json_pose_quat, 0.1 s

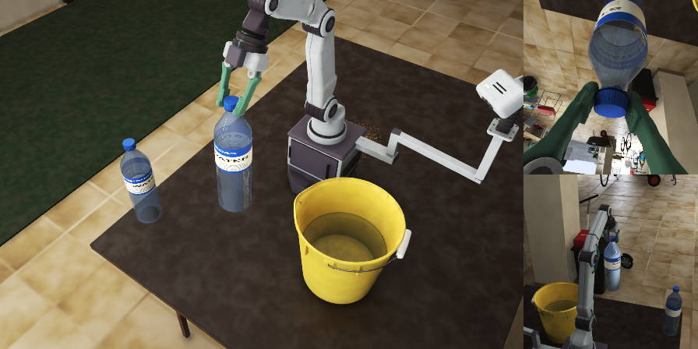R 421 -24 1345, 50 -3 -87, 6 100 0, 30. Camera 1017 493 1964, -55 -41 -73, -59 81 -1
{"arm": {"position": [0.421, -0.024, 1.345], "rotation": [0.257, 0.027, 0.966, -0.008], "gripper": 0.030}}

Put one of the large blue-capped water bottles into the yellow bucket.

{"arm": {"position": [0.405, 0.025, 1.359], "rotation": [0.260, -0.031, 0.965, 0.010], "gripper": 0.015}}
